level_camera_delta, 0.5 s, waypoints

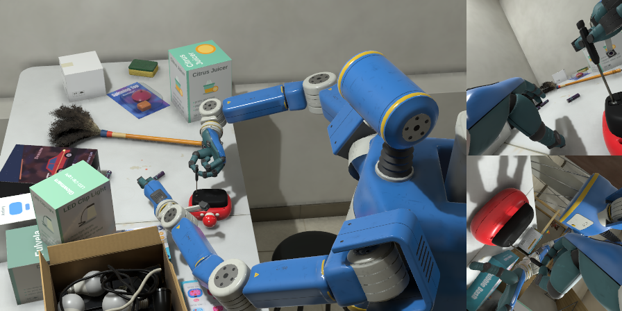R -100 1228 1539, -64 18 -74, 76 3 -65, 0, tips 17 37 106, 19 54 108, 6 45 63. L -211 1312 1537, -14 76 64, 60 58 -55, 85, tips 15 3 124, 21 -97 125, 4 -97 125. Base. Camera 1363, 0 60 80, 100 0 0

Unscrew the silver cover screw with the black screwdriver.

R500502499501467500501t503514493i503486490m500500500 L500501500500501499501t500500500i500499500m500499500 B500500500
